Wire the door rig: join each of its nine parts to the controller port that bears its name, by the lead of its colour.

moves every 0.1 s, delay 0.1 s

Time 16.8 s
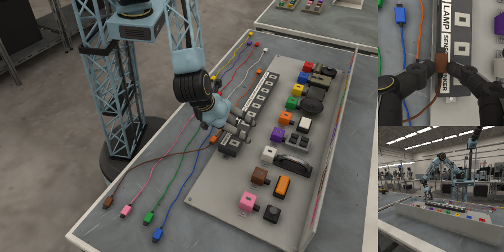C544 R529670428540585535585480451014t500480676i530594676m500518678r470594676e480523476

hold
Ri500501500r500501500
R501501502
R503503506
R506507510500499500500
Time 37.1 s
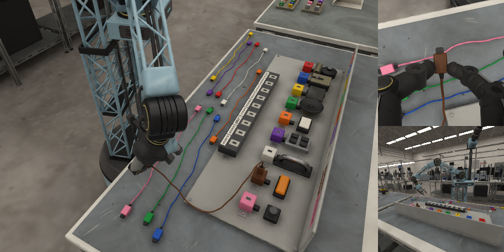C544 R470664384478593531573495568015t500480675i530595676m500518677r470595676e462539459

R519497514502533497500
R519498514502533497500
R519498514503532497500
R519497514503532498500
R519497514504533497500
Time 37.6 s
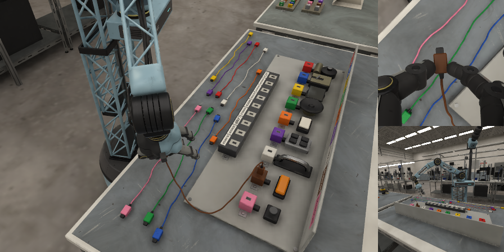C544 R481662391502592540598490517015t500480675i530595676m500518677r470594677e459537459

R518497515504533497500
R518497515504532496500
R520497516504532496500
R523499519504531495500
R532500525505524493500
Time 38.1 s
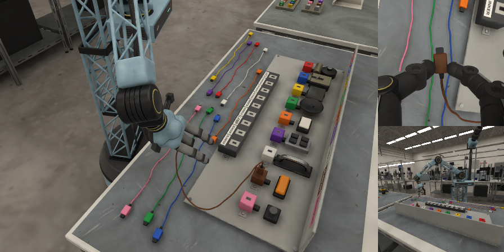C544 R492661399529588537591487460015t500480675i530595676m500518677r470594677e455530463

R542502532505516492500
R550507535504509493500
R551512535502504495500
R546516532500501497500t500509497i500499500m500486495
R539518527t500511496m500484494
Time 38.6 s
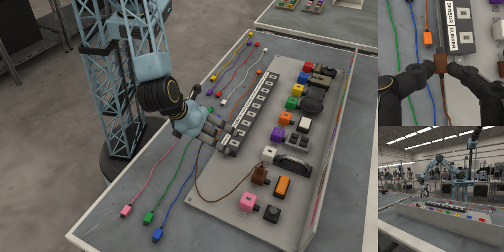C544 R515664415546582535578481441015t500480675i530595676m500518677r470594677e457524467

R527516520500500499500m500483494
R518512513
R507507506t500510497m500485495
R502502502t500506498m500491497
Rt500504499m500494498
